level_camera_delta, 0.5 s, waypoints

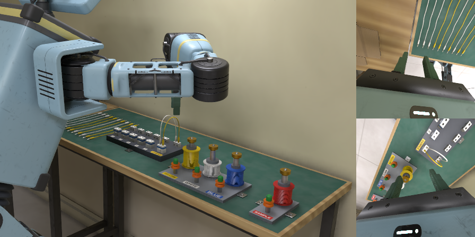R 6 409 1402, 0 100 1, -10 -1 100, 70. L -491 444 1770, -1 100 0, 73 0 -69, 39. Base. Camera 605, 1 30 95, 100 -3 0

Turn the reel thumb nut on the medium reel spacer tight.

R492497508500497500500 L500500500500500500500 B500500500
